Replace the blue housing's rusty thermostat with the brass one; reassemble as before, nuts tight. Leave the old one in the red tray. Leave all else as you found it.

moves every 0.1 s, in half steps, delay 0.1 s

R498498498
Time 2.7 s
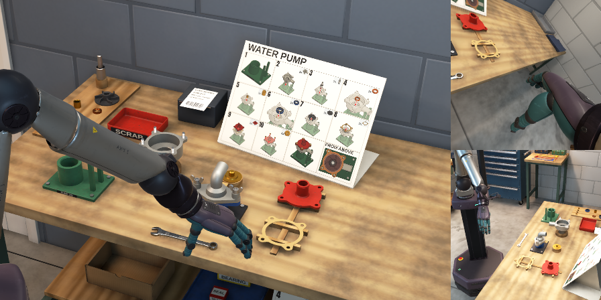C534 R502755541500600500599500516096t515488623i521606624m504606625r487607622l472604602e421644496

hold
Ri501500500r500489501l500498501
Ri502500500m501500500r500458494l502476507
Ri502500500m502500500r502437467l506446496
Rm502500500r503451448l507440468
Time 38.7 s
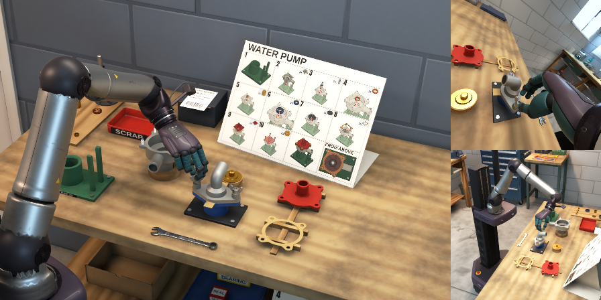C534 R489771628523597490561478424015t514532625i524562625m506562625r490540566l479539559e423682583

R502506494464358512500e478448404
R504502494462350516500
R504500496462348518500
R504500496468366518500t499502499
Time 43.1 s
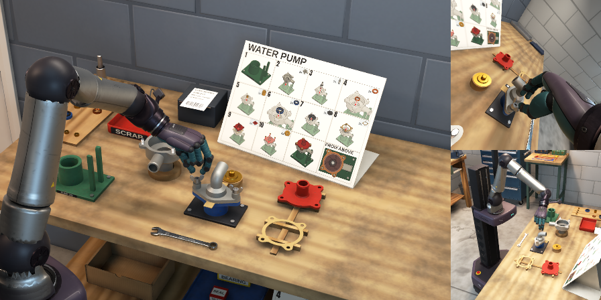C534 R489765628525596491585474454015t515532624i523562626m506562625r490540566l479539559e424678575

R494502498520582498500
R496502498510540502500
R498502498504514502500
hold
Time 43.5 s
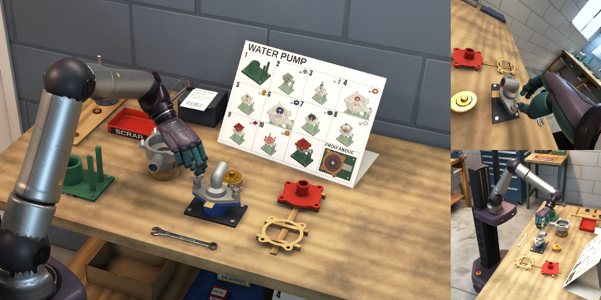C534 R488766628523597491555480419015t515532624i523562626m506562625r490540566l479539559e427682581

hold
R500522498
R500540498498492500500
R502542496488454502500
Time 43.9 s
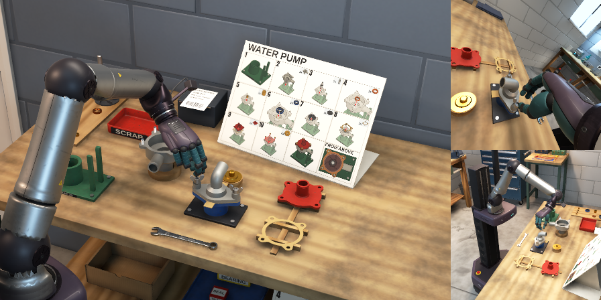C534 R488767628522597491554480418015t515532624i523562626m506562625r490540566l479539559e428683582

R502528496474408502500
R502510494466372506500
R502502494462354512500
R504500496462348516500
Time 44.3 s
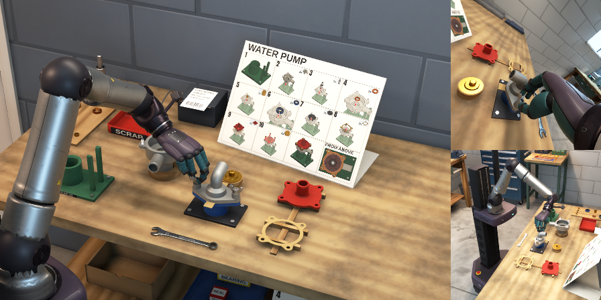C534 R489772628525596490586473456016t516531625i523562626m506562625r490540566l479539559e423677574

R504500496464350518500
R502498494472372518500t498502500i501499499
R502498494480400516500
R504498494488420516500t497502499
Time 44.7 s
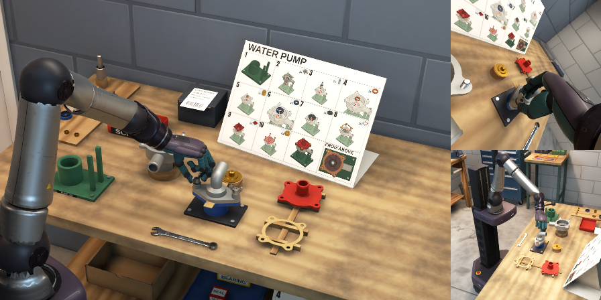C534 R490772628522597490592482534016t517531625i524562625m506562625r490540566l479539559e419671559

R504498496490430514500t497502499
R506496498492434514500t497502499e528498454
R506494500494436512500
R506494500496438512500t497501500
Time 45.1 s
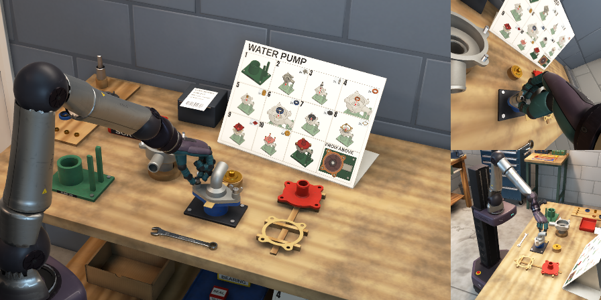C534 R490773627517598491573493568015t515532624i524563625m506562625r490540566l479539559e422671552

R506494500498440512500i499498500
R506496500498440512500e584522432
R506496500498438512500
R504496502496418514500
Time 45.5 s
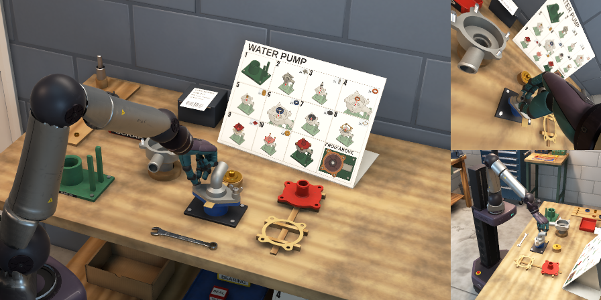C534 R490773628513599493547500588015t515532624i524561625m506562625r490540566l479539559e434674542

R504494502496396516500
R504492502492372514500
R502490502488356506500t499501500
R498492504482348498500
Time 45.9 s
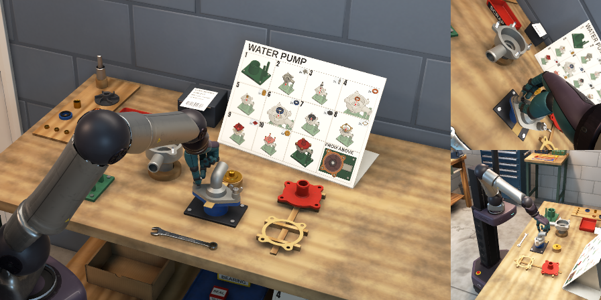C534 R490773629509599495492506599015t514532624i523561625m506562625r490540566l479539559e460691528

R496494504478344496500t499501500
R496498502480372496500e576588576
R496498500486420500500t500502499
R498484496498492502500
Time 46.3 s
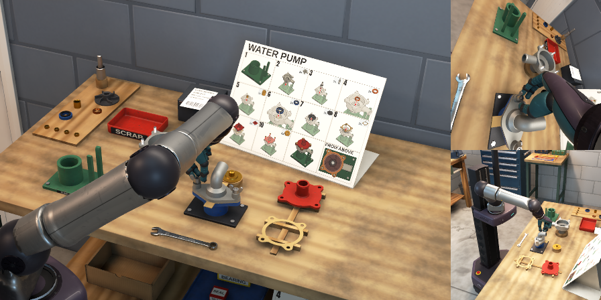C534 R490772629516599494424516563016t514531625i524562626m506562625r490540566l479539559e475706537

R502464494510564504500i500498500
R504454492520616506500
R504460492522644508500t501500500
R502478494522650504500t501499500i500500499
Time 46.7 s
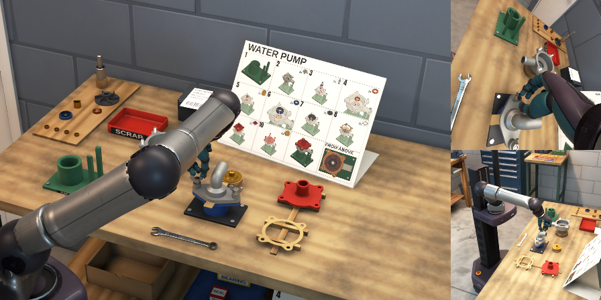C534 R491767629512599494448512585013t514533624i524561626m506562625r490540566l479539559e466696529

R498492496518648496500i500501500
R496498496514634488500
R496498494512612486500
R498494494510590484500e354434583
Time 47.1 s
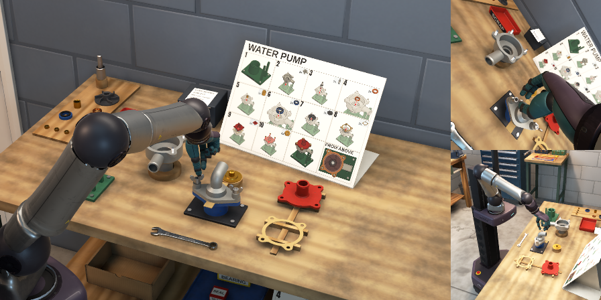C534 R490766628510599494524504597015t515532624i524562626m506562625r490540566l479539559e439676536

R498492494510576484500
R496492496508570484500
R494492498508568484500
R494494498510568484500
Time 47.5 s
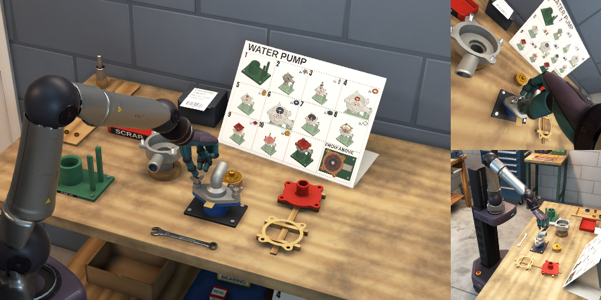C534 R490766627515599492563496578015t515532624i524562626m506562625r490540566l479539559e422670547

R496494498512570482500
R498496498512570482500e492502534
R498496500514578480500
R498498500520600480500
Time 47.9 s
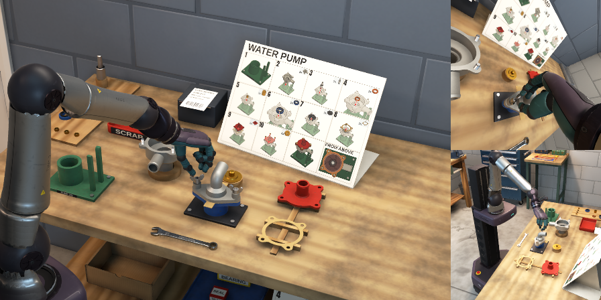C534 R490766627520597491587487548015t515532624i524562626m506562625r490540566l479539559e419670553

R496498500528624478500
R494498500534642480500
R494500500538650482500
R492500500538654488500
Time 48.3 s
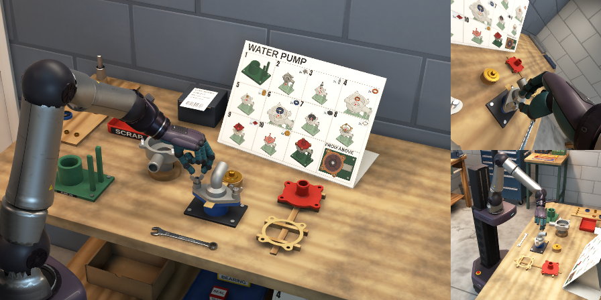C534 R490765627525596491595474481015t515532624i524562626m506562625r490540566l479539559e424675568

R492508500534640492500
R492528498524598498500
R496544498508538500500
R500540496490464502500
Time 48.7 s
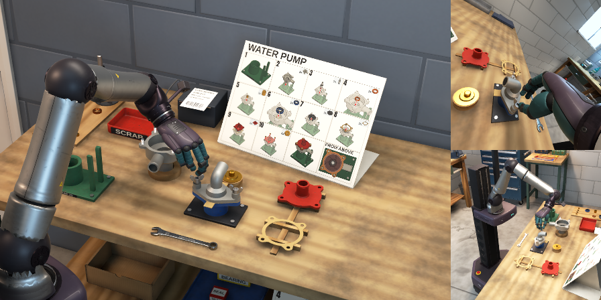C534 R489768628523597491558479421015t515532624i524562626m506562625r490540566l479539559e430682581

R502526496474404504500
R502510494466368508500
R502504494462354512500e471448396
R504502496462348518500t499501500
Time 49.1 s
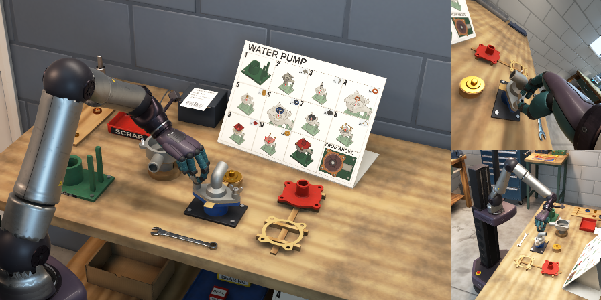C534 R489772628525596490588473460016t516531624i524562626m506562625r490540566l479539559e425677571

R504500496464354518500
R502500496472376518500t498502500
R502498494482402516500
R504498496488420516500t497502500i500499499
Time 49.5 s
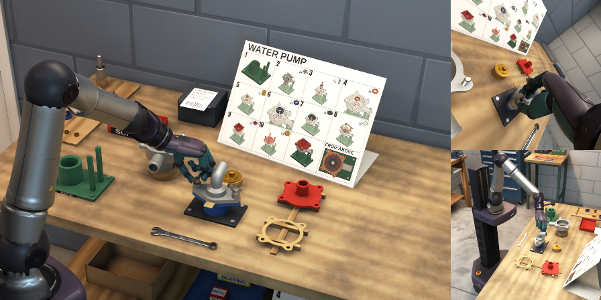C534 R490772628522597490592483537015t517531624i524562626m506562625r490540566l479539559e422671557

R504498496490428516500
R506496498492432514500t497501500
R506496498494434514500t497501500
R508496500496436512500
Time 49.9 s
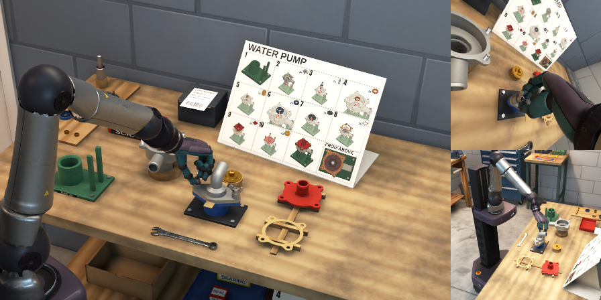C534 R490772628517598491571494570015t515532625i524563625m506562625r490540566l479539559e424671550

R508496500498436512500t498500500i500498500
R506494500498436514500
R506494500498422516500t498500499
R506494502496402516500
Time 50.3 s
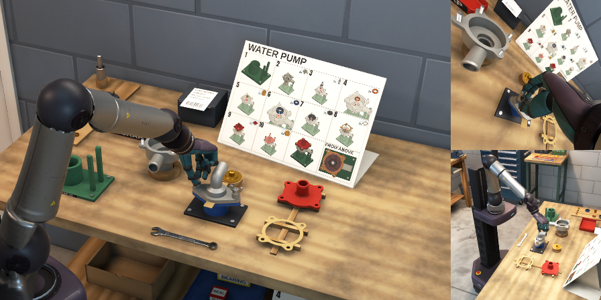C534 R490773628512599493542501591015t515532625i524562625m506562625r490540566l479539559e440676538

R506492502496382514500i500498500e685644395
R504490502490366508500t499501500e672658439
R500492502484354500500
R496494502480348496500t500502500
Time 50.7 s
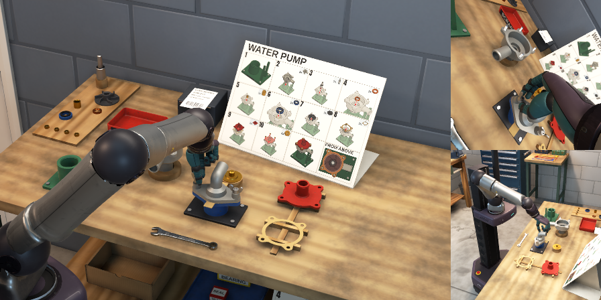C534 R490772629510599495479507597016t514531624i524562626m506562625r490540566l479539559e467698526

R494498504478358496500i500498499
R494498502484400500500
R498492500494460500500
R500470496506538502500
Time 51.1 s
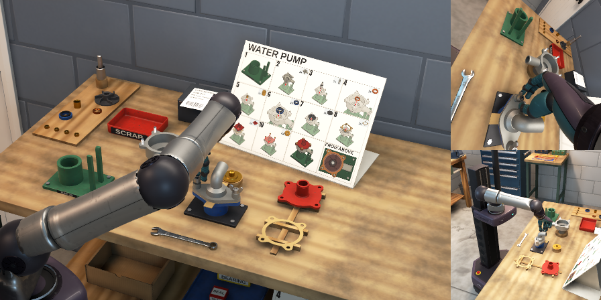C534 R490772629516598493421517559016t514531625i524562626m506562625r490540566l479539559e477710536

R502456494516598504500t500502499e448434426
R504456492522636508500t500501499
R502470492524650508500t501499500
R502486494520646500500i500501500
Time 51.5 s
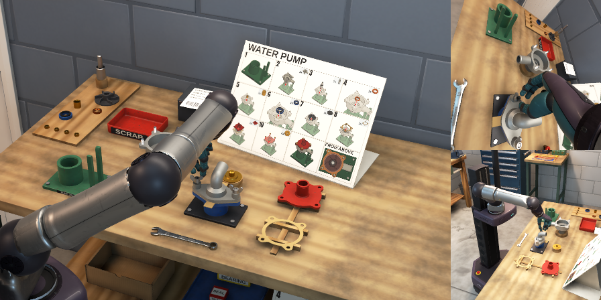C534 R491766629511599494458510590013t514533624i524560625m506562625r490540566l479539559e466697525

R498496496516638492500
R496500496512620486500
R496498496510600484500
R496494494510584484500e356434589
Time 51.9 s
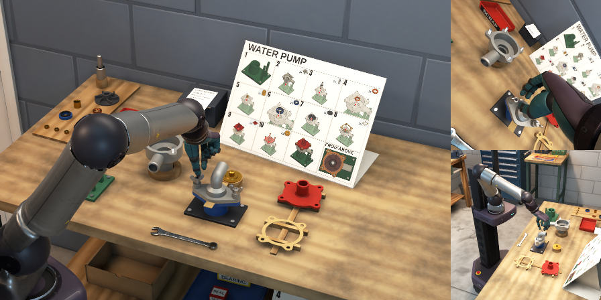C534 R490766628510599494531503595015t515532624i524561625m506562625r490540566l479539559e439676535

R498492494510576484500
R496492494510574484500
R496492496510572482500
R496494498510572482500
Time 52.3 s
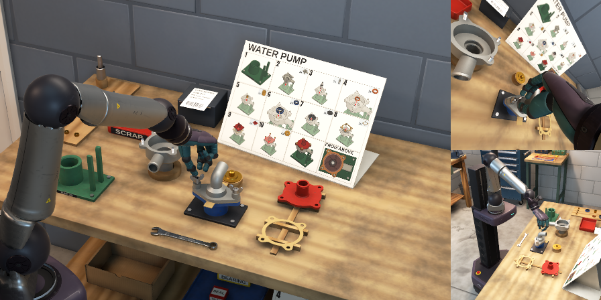C534 R490766627515599492568495573015t515532624i524561625m506562625r490540566l479539559e422670547

R496494498512572480500
R498496500514578480500e506508542
R496498500520600480500
R496498500528624478500
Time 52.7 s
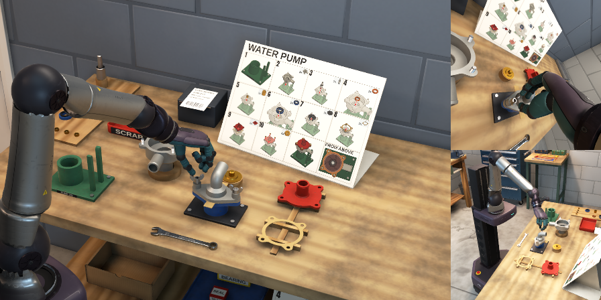C534 R490766627522597490590484539015t515532624i524561625m506562625r490540566l479539559e421671554

R494498500534642478500
R494498500536650480500
R492500500538654486500
R492502500536644492500
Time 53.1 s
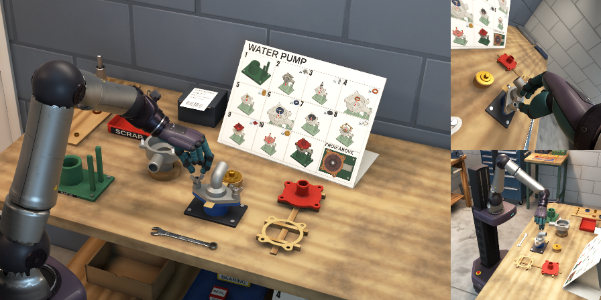C534 R490765628525596491589473463015t515532624i524561625m506562625r490540566l479539559e429677571

R492504498526602498500
R494502498514556500500
hold
hold
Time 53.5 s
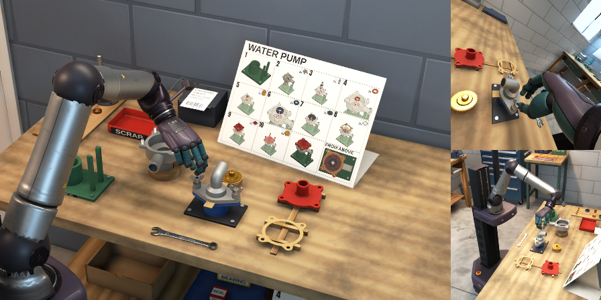C534 R488765628523597491555479419015t515532624i524561625m506562625r490540566l479539559e432682579

hold
R502504498
R500522498
R500540498498494502500
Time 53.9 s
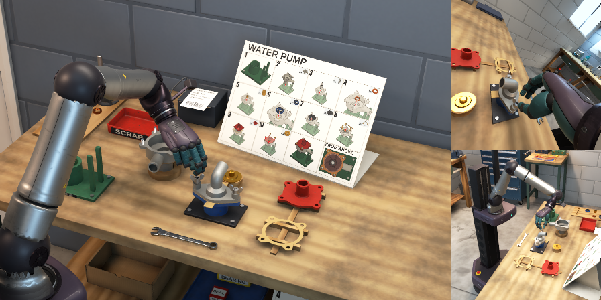C534 R488766628523597491554480418015t515532624i524561625m506562625r490540566l479539559e433683579

R500542498488456502500
R502528496476414502500e484474462
R502512494468378506500
R502502494466364510500
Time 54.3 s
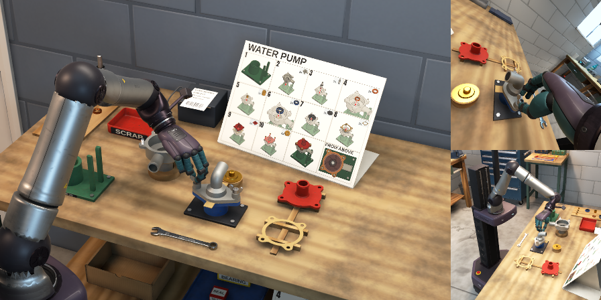C534 R489772628524597490574475438015t515532624i524562625m506562625r490540566l479539559e431680575

R504500496464358514500
R504500496464360516500
R502498496470374516500t498502500
R502498496478390518500
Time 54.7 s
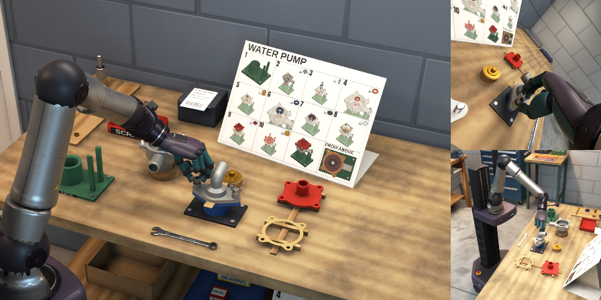C534 R489772628524597489597477512016t517531625i524562625m506561625r490540566l479539559e424673560

R504498496484404520500
R506496496488414520500i499499500
R506496498492422518500t497501499e526500446
R508494500496428514500
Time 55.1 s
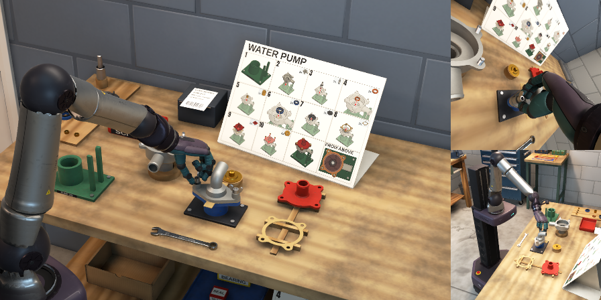C534 R489772627518598490578492562015t516532625i524563626m506562625r490540566l479539559e424671551

R508496500496432514500
R508496500496428514500i500497500
R506496502496418516500e645566385
R506494502496408516500i501498500
